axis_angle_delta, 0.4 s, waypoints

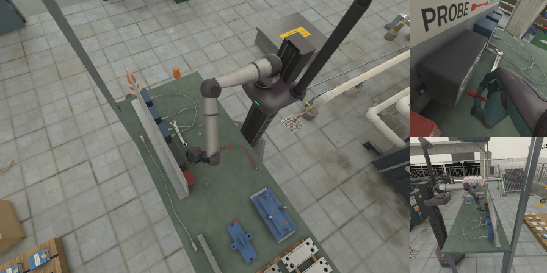R 597 120 43, 32 -1 -95, 4 -100 3, 1, tips 19 35 106, 20 56 109, 7 45 63, -11 43 56, -22 42 51. Base. Camera 763 498 1227, -25 -36 -90, -87 49 5

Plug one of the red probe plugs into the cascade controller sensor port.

position: 1.2 0.0 0.0; rotation: 0.06 1.00 0.01 0.3; gripper: 0.0; thumb: 0.1 0.9 -0.4; index: 0.1 -0.9 -0.5; middle: 0.0 0.0 -0.1; ring: 0.0 -0.1 0.0; little: 0.0 0.0 0.0
base: 0.0 0.0 0.0
